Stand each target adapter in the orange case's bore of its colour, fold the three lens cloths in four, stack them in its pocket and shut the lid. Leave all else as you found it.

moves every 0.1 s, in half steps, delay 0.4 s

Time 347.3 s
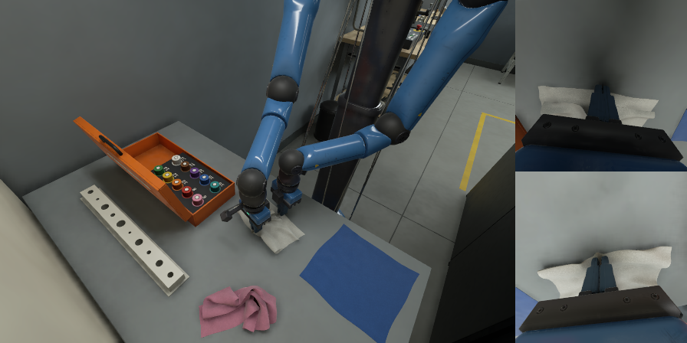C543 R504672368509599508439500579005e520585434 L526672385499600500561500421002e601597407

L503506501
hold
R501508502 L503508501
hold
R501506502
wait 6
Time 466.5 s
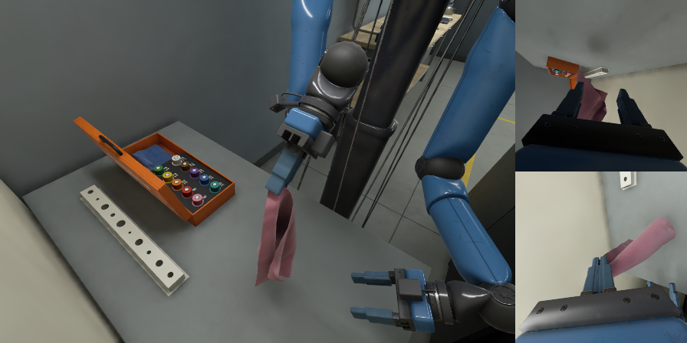C543 R507576322455571446545571555002e534592410 L552631302417550525471500404061e615598366

hold
hold
hold
hold
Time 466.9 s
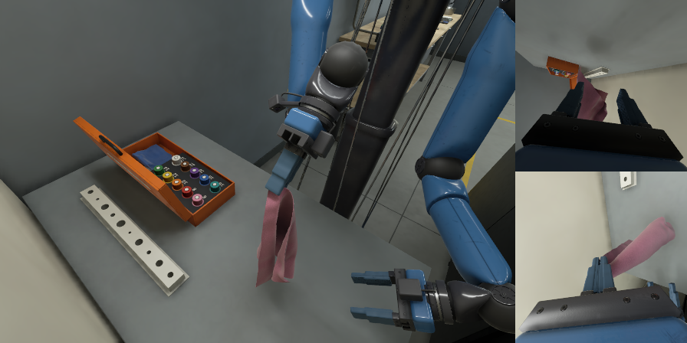C543 R507576322455571446545571555002e534592410 L552631302417550525471500404061e615598366

hold
hold
hold
hold
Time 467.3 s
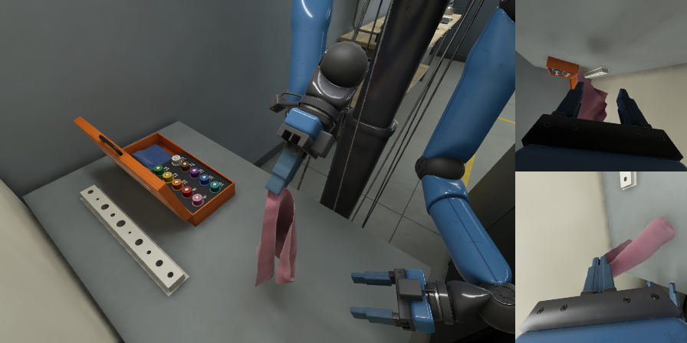C543 R507576322455571446545571555002e534592410 L552631302417550525471500404061e615598366

hold
hold
hold
hold
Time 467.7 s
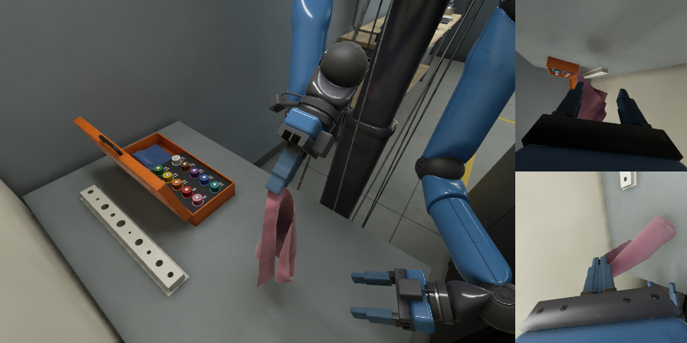C543 R507576322455571446545571555002e534592410 L552631302417550525471500404061e615598366

hold
hold
hold
hold
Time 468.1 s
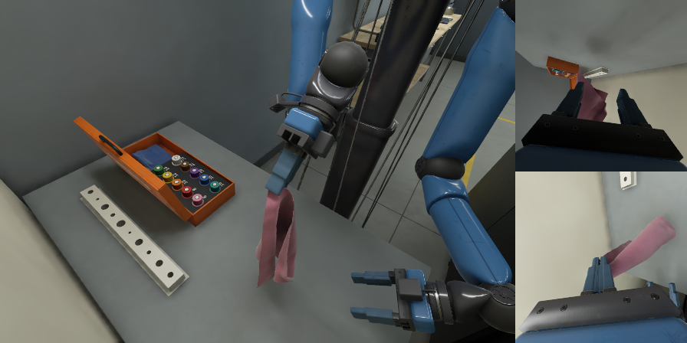C543 R507576322455571446545571555002e534592410 L552631302417550525471500404061e615598366

hold
hold
hold
hold
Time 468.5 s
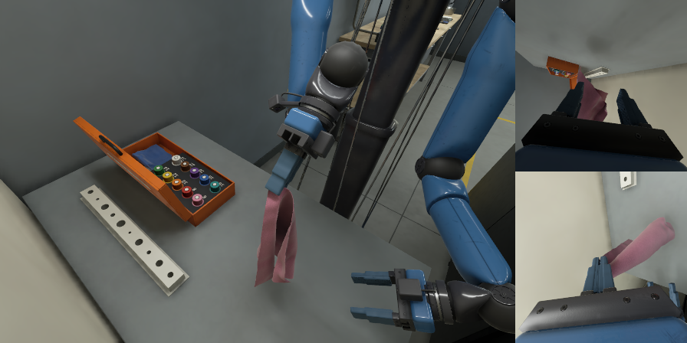C543 R507576322455571446545571555002e534592410 L552631302417550525471500404061e615598366

hold
R500498500500498500500
R500500500500494500500
R497500499498488501500
R497502499498482501500
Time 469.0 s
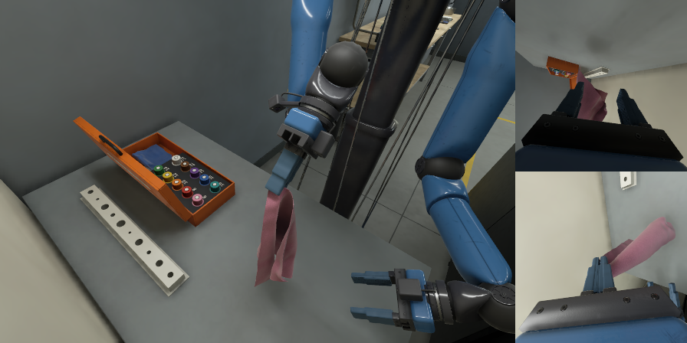C543 R507576322455571446545571555002e534592410 L552631302417550525471500404061e615598366

R497502502500476500500
R497502502500474500500
R496502500498474501500
R496504500498472501500
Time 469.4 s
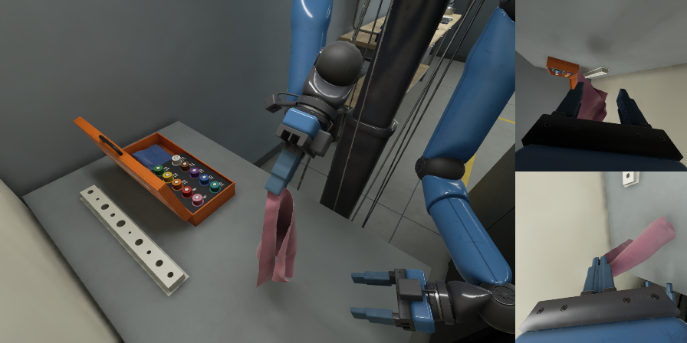C543 R507576322460570442540571558002e533592412 L552631302417550525471500404061e615598366

R496504500500472500500
R498502501499474498500
R498502501499474498500
R497502502498472501500
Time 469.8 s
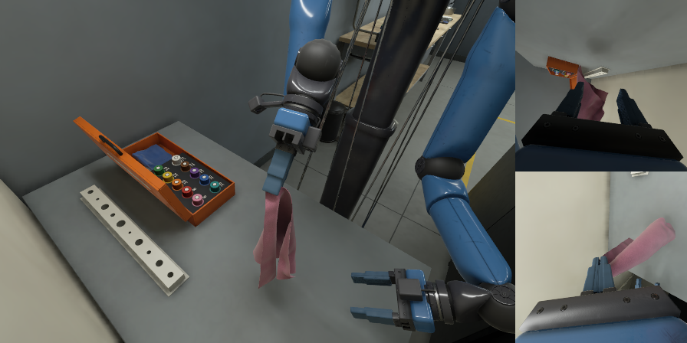C543 R506577322472570434527572565002e530594416 L552631302417550525471500404061e615598366

R497502502498472501500
R497504502500474500500
R497504502500474500500
R497502502500474500500
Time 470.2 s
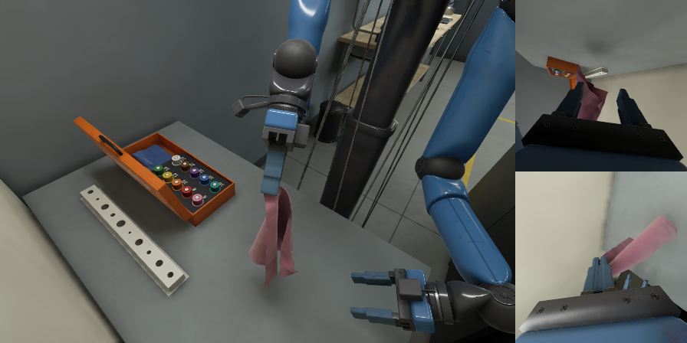C543 R505578323489569429511572568002e527594418 L552631302417550525471500404061e615598366

R497502499500474500500
R496504498500472500500
R494502499498472501500
R496502500498474501500
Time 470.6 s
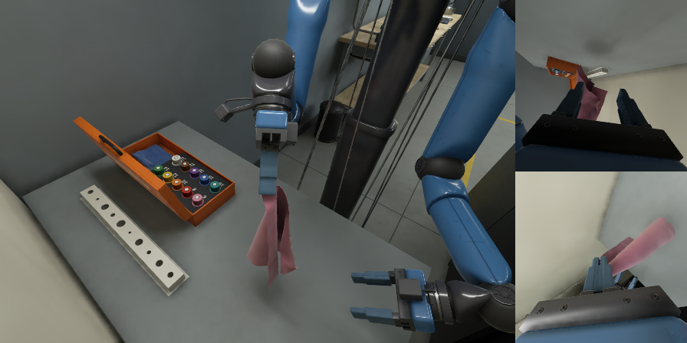C543 R505578323501569428499572569002e524594418 L552631302417550525471500404061e615598366

R497504499500474500500
R497502499500474500500
R496502500500474500500
R496504500500474500500
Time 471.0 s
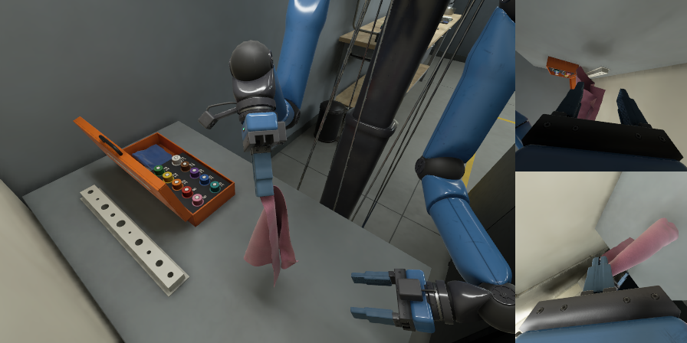C543 R504579323516569429485573567002e520593417 L552631302417550525471500404061e615598366

R496502500499472498500
R496502500500474500500
R496502500500476500500
R496502500500476500500
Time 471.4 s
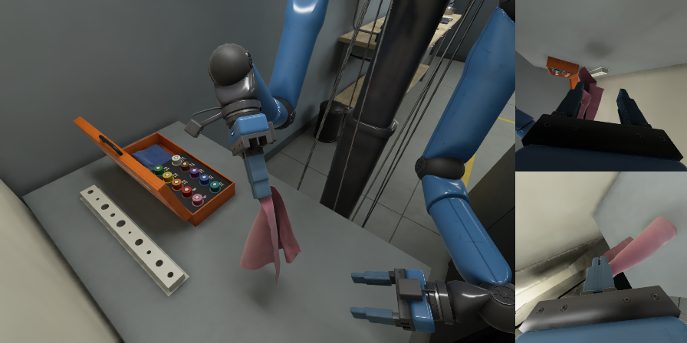C543 R503580322530569434471573562002e516591414 L552631302417550525471500404061e615598366

R496502500500478500500
R498500501500482500500
R498500501500488500500
R498500501500490500500
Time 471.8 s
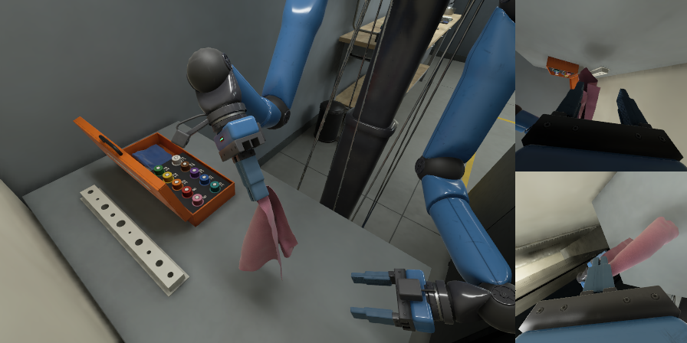C543 R502581322544568442459573555002e511589411 L552631302417550525471500404061e615598366

R498502501500492500500
hold
R500500500498498501500
hold
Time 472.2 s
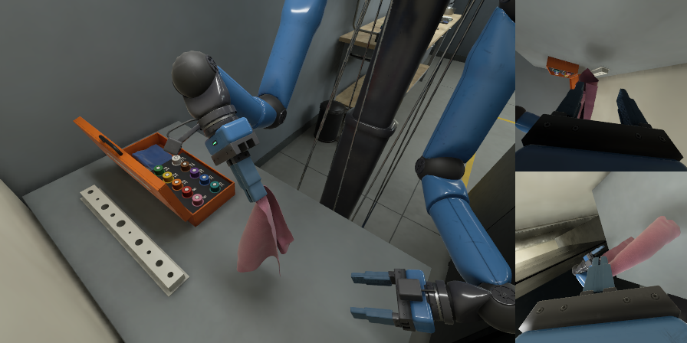C543 R501581323549568446454573551002e509587408 L552631302417550525471500404061e615598366

R501498502500500500500
hold
hold
R500500500
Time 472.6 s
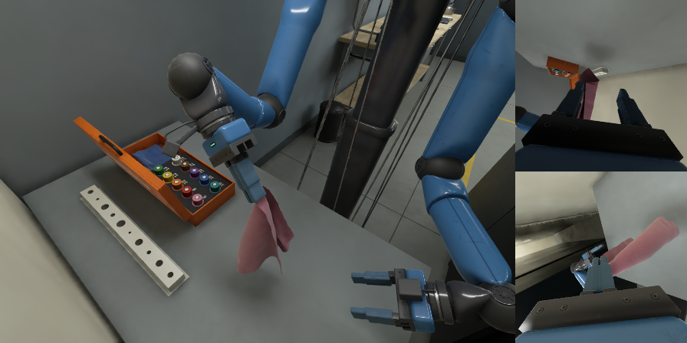C543 R501581322550568447453573549002e508587408 L552631302417550525471500404061e615598366

hold
hold
hold
hold
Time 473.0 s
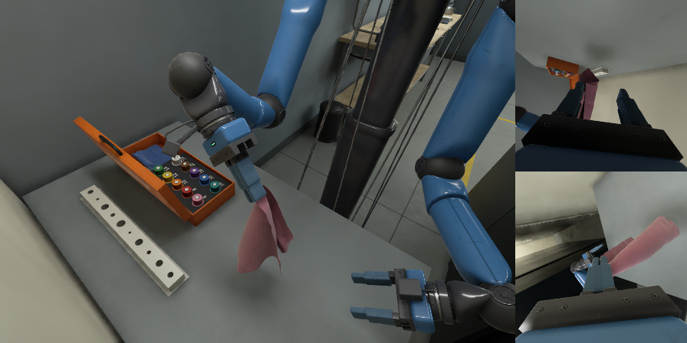C543 R501581323550568447453573550002e508587408 L552631302417550525471500404061e615598366

hold
hold
L500498504
L499494513
L499488524500498500500
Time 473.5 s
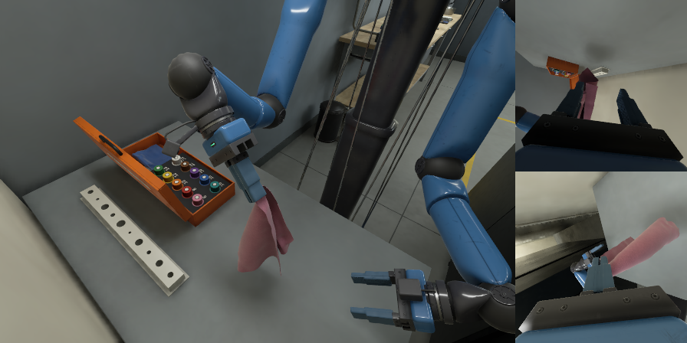C543 R501581323550568447453573550002e508587408 L552631302417550525471500404061e615598366

L499484536500496500500
L499480543500496500500
L498478549500496500500
L498480546501496502500
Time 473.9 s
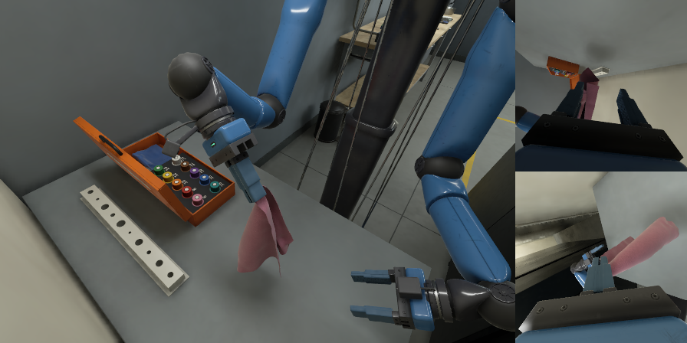C543 R501581322550568447453573550002e508587408 L552630304417550525471500404061e616598369

L498482539
L498488527500498500500
L498494515
hold
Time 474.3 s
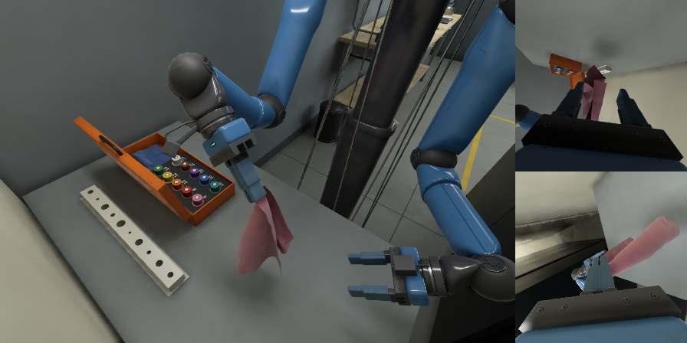C543 R501581323550568447453573550002e508587408 L552625314416550522475500403061e618599380

L500498500
hold
hold
hold
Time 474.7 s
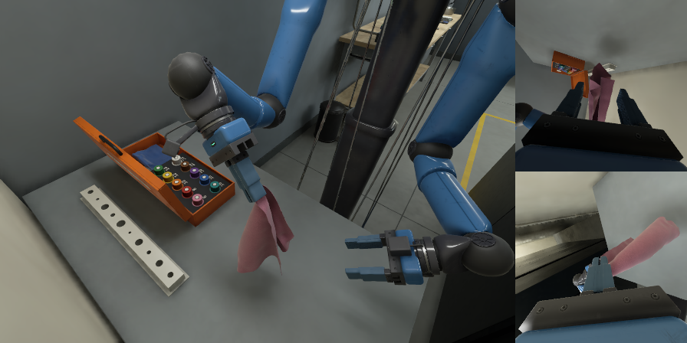C543 R501581323550568447453573550002e508587408 L551624319416550521476500403061e619599384

hold
hold
R500500500500502500500
R501500502500506500500 L501498497503498501497
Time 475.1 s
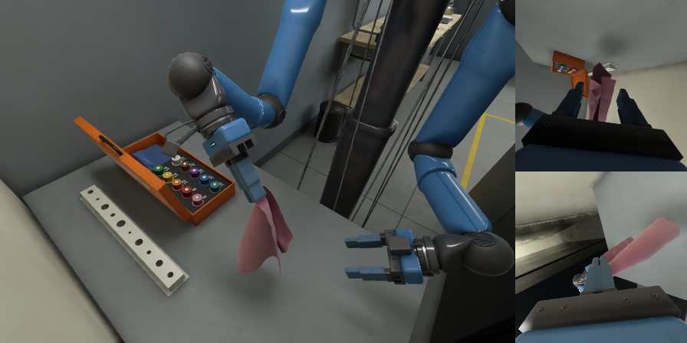C543 R501581323550568447453573550002e508587408 L551624318416550521476500403061e619599384

R502498503500512500500 L498498494506496498500
R502498503500518500500 L497498492507496500500
R502500503500524500500 L498496489509496499500
R502500503500526500500 L497496488509494499496
R502500503500526500500 L496496486509494499500
